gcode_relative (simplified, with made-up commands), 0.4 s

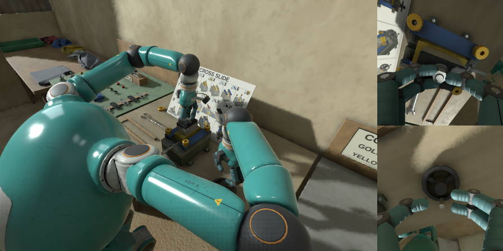R 326 -349 929, 0 0 -100, -32 -95 0, 32, tips 0 -26 129, 12 24 131, -12 24 131. L 401 -98 992, -1 1 -100, -94 -34 0, 9, tips 0 16 129, 12 -13 130, -12 -8 130. Base. Camera -59 -533 1453, 58 54 -61, 69 -72 2

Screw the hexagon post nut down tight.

T2 G91 G1 X0.1 Y0.0 Z-0.1 A-0.4 B-0.3 C-46.1 S0.0
